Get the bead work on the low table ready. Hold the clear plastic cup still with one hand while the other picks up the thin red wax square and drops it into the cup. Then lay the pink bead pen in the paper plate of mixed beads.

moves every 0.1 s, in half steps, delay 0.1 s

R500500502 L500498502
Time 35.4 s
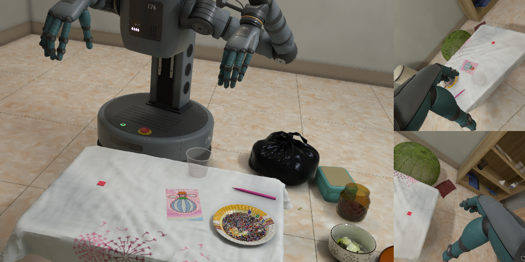C527 R431579500500600500457500410096t515488623i521606624m504606625r487607622l472604602e396550569 L530593518500600500543500590096t515512623i521394624m504394625r487393622l472396602e576588574

Rm500498500
Ri498500500m500481499r500489501l500498501
Ri496500500m500456485r500458494l502476507
Ri495500500m502445462r502437467l506446496
Rm502460457r503451448l507440468
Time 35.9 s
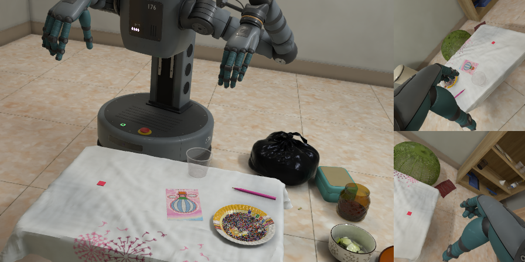C527 R431579500500600500457500410085t515488623i518605624m504571617r487575620l473588608e396550569 L530593518500600500543500590096t515512623i521394624m504394625r487393622l472396602e576588574

Ri498500500m502484470l505463455
Rl501490466
Rm500499494l500500486
Rm500500495r500500495l500501494
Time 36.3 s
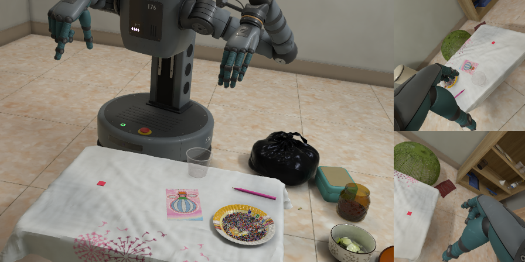C527 R431579500500600500457500410072t515488623i515605624m506544578r490540571l478538564e396550569 L530592518500600500543500590096t515512623i521394624m504394625r487393622l472396602e576588574

R498502502 L500504502
R498512502e502514500 L500514502e500514500
R500526502e502530498 L498526502e500528498
R500538502e502538498 L498536500e500536500
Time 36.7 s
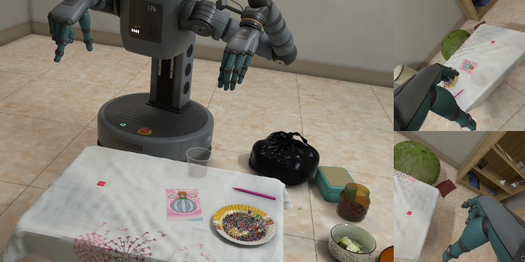C527 R431581500500600500457500410072t515488623i515606624m506544574r490540566l479539560e396551569 L530595518500600500543500590096t515512623i521394624m504394625r487393622l472396602e576589575

R500546502e498544500 L500546500e500542506
R500546502e498544500 L500546502e500544506
R500538502e502538500 L500536502e500538500
R498538502e502540500 L500538502e500540500
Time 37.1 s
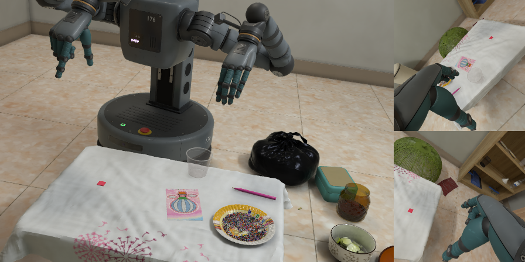C527 R431591500500600500457500410072t515488623i515606624m506544574r490540566l479539560e396560569 L530605518500600500543500590096t515512623i521394624m504394625r487393622l472396602e576598575

R498540502e502542498 L500540502e500542500
R500538502e502542498 L500538502e500540500
R500538502e502540498 L500536502e500538498
R500540500e502540498 L500538502e500540500
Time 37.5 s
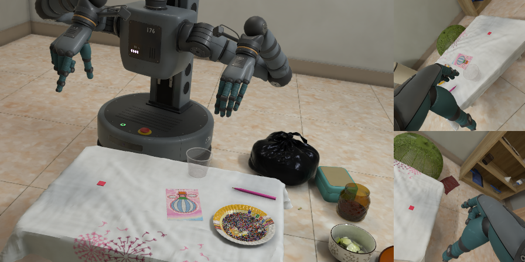C527 R431600500500600500457500410072t515488623i515606624m506544574r490540566l479539560e396569569 L530614518500600500543500590096t515512623i521394624m504394625r487393622l472396602e576607575

R500536500e502538498 L500536500e500538500
R500534502e502536500 L500536500e500536500
R500536502e500538500 L498536502e500538500
R500534502e500538500 L498534502e500534498
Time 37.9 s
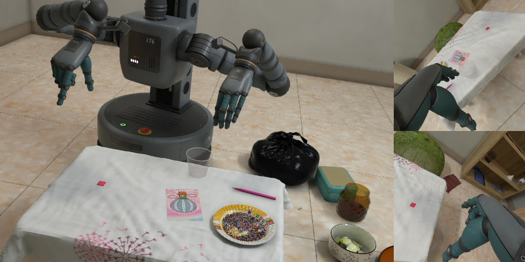C527 R431609500500600500457500410072t515488623i515606624m506544574r490540566l479539560e396578569 L530623518500600500543500590096t515512623i521394624m504394625r487393622l472396602e576616575

R500528502e504534500 L500526502e500532494
R500516502e504524500 L500516502e501522492
hold
L500498500
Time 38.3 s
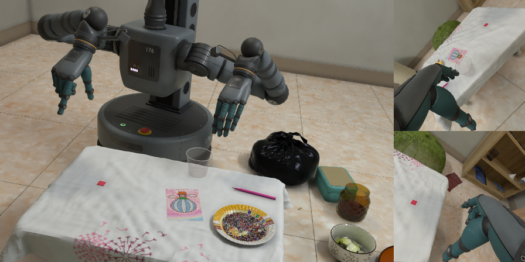C527 R431614500500600500457500410072t515488623i515606624m506544574r490540566l479539560e396585569 L530628518500600500543500590096t515512623i521394624m504394625r487393622l472396602e576623574

hold
hold
hold
R502504498t500505501i500496501 L500502498500498504500
R505508492500498500500t500510502i500490502 L500502494501496508500
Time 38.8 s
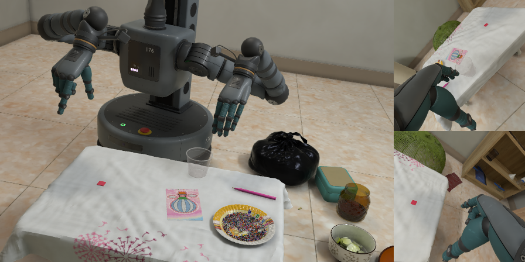C527 R431614500500600500457500410072t515488623i515605624m506544574r490540566l479539560e397585569 L530628518499600500543500590096t515512623i521394624m504394625r487393622l472396602e576623574

R511516487498496500500t500512501i500489501 L501504490503492514500
R515524481498494498500t500511499i500487496 L501506486502490522500
R518530475500494498500t500510494i500489491 L503510480504488528500
R520532473500494498500t500511487i500488484 L504512478506486532500
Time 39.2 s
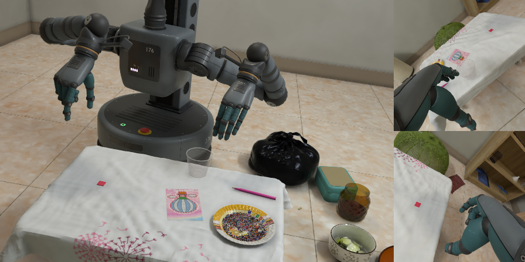C527 R434618496501600500460500408049t515503624i515588623m506544574r490540566l479539560e398587568 L529629515486599502537503593096t515512623i521394624m504394625r487393622l472396602e575625576

R522532471498494498500t501511484i501490486 L504512478506484532500
R522534471498492498500t500505491i500497493 L502510476506484532500
R522534471498492498500t500505494i500498498 L502510476506484534500
R522532471498494498500t499505499i500497500r500500499l500500499 L504512478506484532500
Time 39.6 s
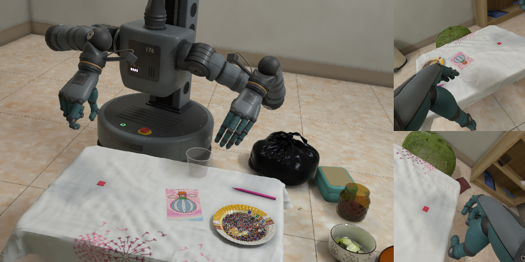C527 R439626490502600500465501406032t516514609i516578608m506544574r490540566l479539560e403591564 L529631509460592504525506597096t515512623i521394624m504394625r487393622l472396602e574629579

R522532471498494498500t500501498i500499499r500501500e529504490 L504512478504484532500
R522534471498492500500t500504498i500496498r500500499e531506490 L502512478504486532500e493518514
R522532471498492500500t500500499i500501500r500500501l501500500 L502514478506486532500
R522532471498492498500 L502514478506484532500
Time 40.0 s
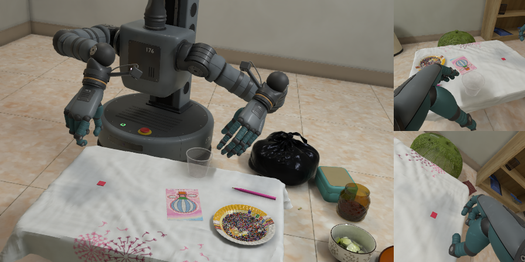C527 R444633483503600500471500404026t516519607i516575607m506544574r490540566l478539559e409593562 L529634504438579502512507599096t515512623i521394624m504394625r487393622l472396602e572634581

R522532471498494498500 L502514478506484534500
R522532471498494498500 L501512480506484532500
R520530475498494498500 L501512482504486528500
R515524479498494498500 L499510484504488524500
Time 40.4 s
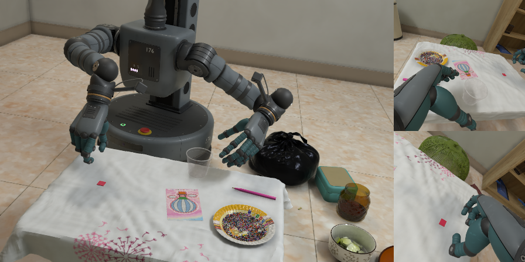C527 R449641476504600499476500403027t516518607i516577608m506544574r490540567l479539559e418598559 L529636499420560497498503600096t515512623i521394624m504394625r487393622l472396602e570639583

R511516485r500500499 L499506488503492518500
R507510490498498500500 L500504494501494512500
L500502498
hold
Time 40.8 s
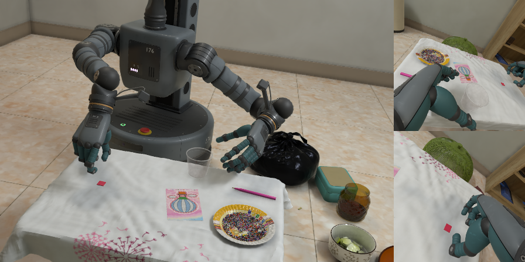C527 R451644473505600499478500402027t516518607i516577608m506544574r490540566l479539559e425600558 L528638496414550493492500600096t515512623i521394624m504394625r487393622l472396602e567643584

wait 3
L500498502
R500496504 L500496502
hold
hold
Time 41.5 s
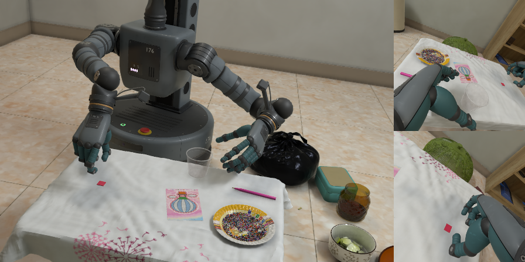C527 R451644473505600498478500402027t516518607i516577608m506544574r490540566l479539559e424600558 L528637496414550493492500600096t515512623i521394624m504394625r487393622l472396602e567643584

R500500502
hold
R500502502t501505500i501495500 L496500502t500496501i500505501m500505500r500505500l500503502
R500504502 L488504501
R502508502i501495500 L476508498t500496501i500505501m500505500r500505500l500503502
R502514502i500496500 L462512495t500494500i500506500m500505500r500505500l500504502
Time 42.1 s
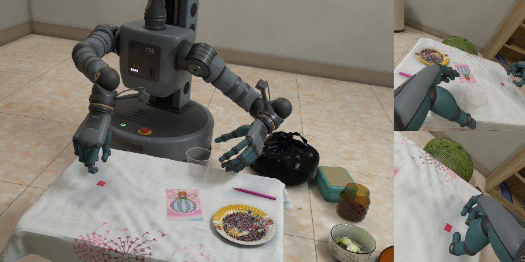C527 R452645473505600498478500402022t516521607i517573608m506544574r490540566l479539559e424600558 L527638496414550493492500600096t515509624i521399625m504398625r488397622l472398604e567643584

R502520502 L454516495t500494500m500505500r500505500
R502524500t500501500 L452516497t500495500i500504500m500505500r500505500l500503501e500500498
R504524500t500500499i500498499m500500499 L458514497t500495500i500505500m500505500r500505500
R504522502i500500499m500500501 L472510498t500494500i500505500m500505500r500505500l500499500
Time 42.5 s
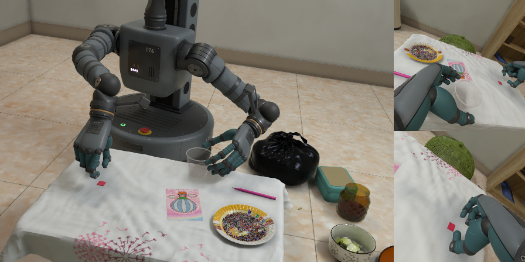C527 R452649473505600499478500402018t517523607i517569608m506544574r490540566l479539559e425603558 L518641495414550493492500600083t515502624i521405625m504404625r488403622l472402606e567644584

R500518502t500501500m500500501 L486504499i500504500m500505500r500505500l500504502
R498514502i500501500 L494500502t500495500i500505500m500505500r500505500l500509504
R500512502 Lt500495500i500505500m500505500r500505500l500501501
R500508502 L500500500t500495500i500505500m500505500r500505500l500502501
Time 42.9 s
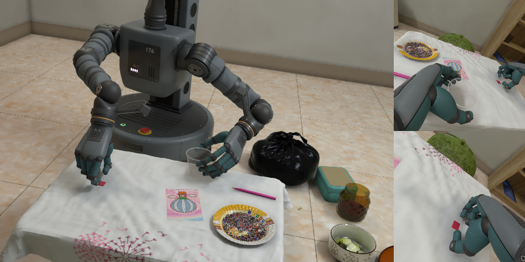C527 R452654473505600499478500402017t517524606i517569607m506544575r490540566l479539559e425605558 L514643495414550493492500600071t515496624i521411625m504410625r488410622l472406608e567644583

R500506502 Lt500495500i500505500m500505500r500505500l500505501
Lt499500500i501500500m500505500r500505500
R500502502 Lt500501500i500499500m500505500r500505500l500505501
Lt500497500i500501500m499500500r500504500l500506500
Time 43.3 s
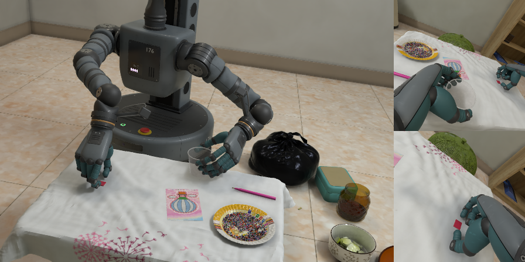C527 R453655473505600498478500402017t517525606i517569607m506544575r490540566l479539559e425606558 L514643495414550493492500600063t515493624i521415625m504416625r488416622l472412609e567644583

Lt500494500i500502500m500499500
L500498502
Li500502500m500501500l500501500
hold
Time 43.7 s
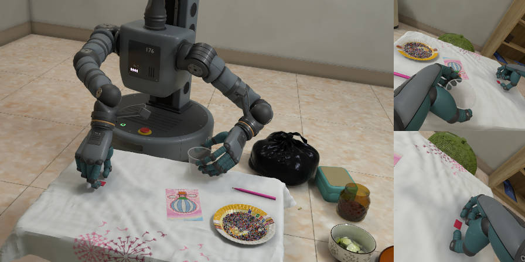C527 R453656473505600498478500402017t517525606i517569607m506544575r490540566l479539559e425606558 L514643495414550493492500600062t515492624i521415625m504415625r488419622l472418609e567644583

hold
R500500502
R500502502
hold
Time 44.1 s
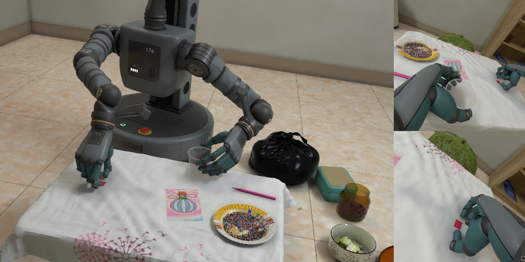C527 R453656473505600498478500402017t517525606i517569607m506544575r490540566l479539559e425606558 L514643495414550493492500600062t515492624i521415625m504415625r488419622l473419609e567644583

hold
R500500502
R500502502
hold
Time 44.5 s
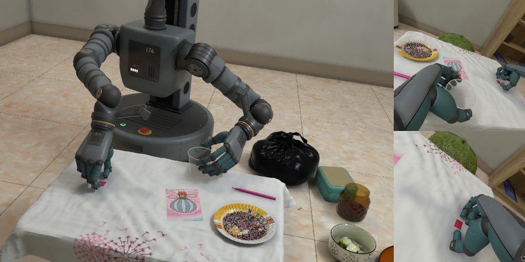C527 R453656473505600498478500402017t517525606i517569607m506544575r490540566l479539559e425606558 L514643495414550493492500600062t515492624i521415625m504415625r488419622l473419609e567644583

hold
hold
Rt501504500i500497501
Rt501509500i501491501
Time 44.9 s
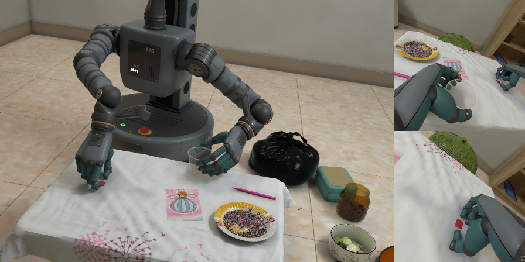C527 R453656473505600498478500402017t517525606i517569607m506544575r490540566l479539559e425606558 L514643495414550493492500600062t515492624i521415625m504415625r488419622l473419609e567644583

R498496502t500506500i500498500
Rt500502499i500498498m500500498r500501498l500500499
Rt500497500i500496500m500499500r499500500l500500501
Rt501500500r500500501l500500501
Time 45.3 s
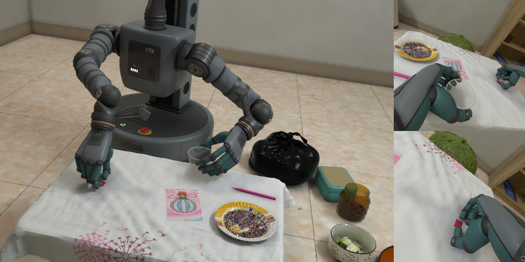C527 R452656473505600498478500402008t517531606i518565607m506544574r490540565l479539559e425606558 L514643495414550493492500600062t515492624i521415625m504415625r488419622l473419609e567644583

Rt500502500m500500501
Rt500504500i500496500
Rt500504500
Rt500503500
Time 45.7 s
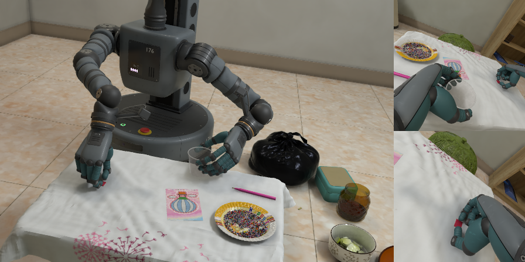C527 R452656473505600498478500402005t517532606i518560608m506543574r490540566l479539560e425606558 L514643495414550493492500600062t515492624i521415625m504415625r488419622l473419609e567644583

Rt500499500i500498499
Rt500501499i501497498m500500498r500500498l500500498
Rt500501500i500500499m500501500r499500500l500500499
Rt500501499i500499499
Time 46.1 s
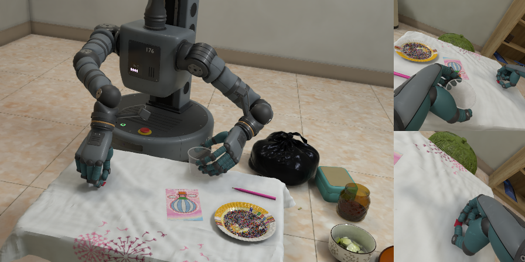C527 R452656473505600498478500402001t517534606i519557608m506543574r490540566l479539559e425606558 L514643495414550493492500600062t515492624i521415625m504415625r488419622l473419609e567644583

Rt500500501i500502501m500500501r500500501l500500501
Rt500501501i500501501
hold
Rt500501500
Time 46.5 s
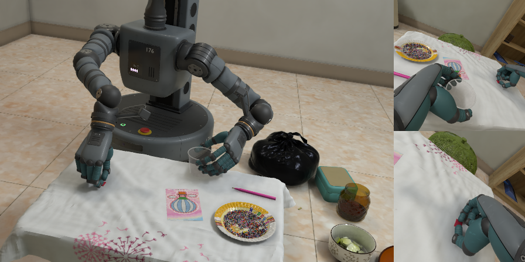C527 R452656473505600498478500402001t518535607i519558608m506544574r490540566l478539559e425606558 L514643495414550493492500600062t515492624i521415625m504415625r488419622l473419609e567644583

hold
hold
hold
hold
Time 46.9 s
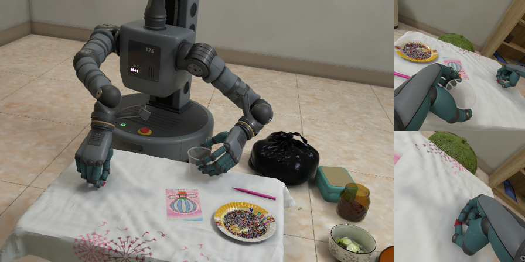C527 R452656473505600498478500402000t518536607i519558608m506544574r490540566l478539560e425606558 L514643495414550493492500600062t515492624i521415625m504415625r488419622l473419609e567644583

R498500500t500497500i499503500
Rt500492500i499508499
R496500502t500491500i499509500
R496502502
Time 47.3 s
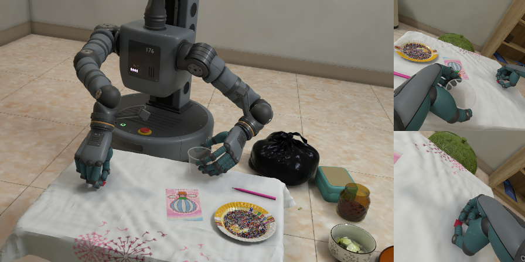C527 R452656473505600499478500402005t518533607i518561608m506544574r490540566l478539560e425606558 L514643495414550493492500600062t515492624i521415625m504415625r488419622l473419609e567644583

R496502500
R500502500
R500502502
R500502502
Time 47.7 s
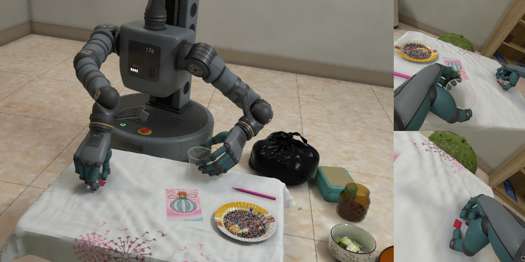C527 R452657472505600499478500402014t518527607i517568608m506544574r490540566l478539560e425607558 L514643495414550493492500600062t515492624i521415625m504415625r488419622l473419609e567644583

R498502502
hold
Rt499500500
hold
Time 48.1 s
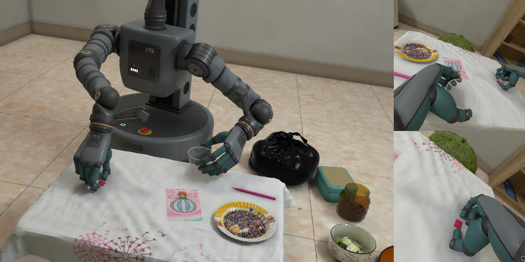C527 R452657472505600498478499402014t518527606i518567608m506544574r490540566l478539560e425607558 L514643495414550493492500600062t515492624i521415625m504415625r488419622l473419609e567644583

hold
Rt500504500i500496500
Rt500505500i500495500
Ri500495500
